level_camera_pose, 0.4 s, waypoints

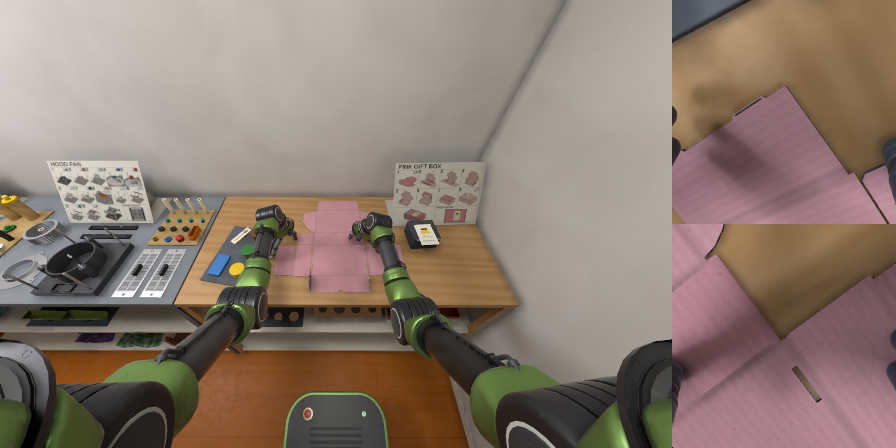R 128 809 611, 17 97 19, 86 -5 -50, 126, tips 0 -75 146, 12 74 147, -12 74 147. L -232 811 596, -17 98 -8, 61 17 77, 126, tips 0 73 146, 12 -74 147, -12 -74 147. Base. Head 0 48. Camera 838, 0 74 67, 100 0 0
R532702403517597519586495450126t500500500i500500500m500500500 L442703399483598492561517577126t500500500i500500500m500500500 B500500500 E500500

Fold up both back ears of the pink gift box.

R532704402520596517586491450126 L442701399486599493562514577126t500504498 E501500
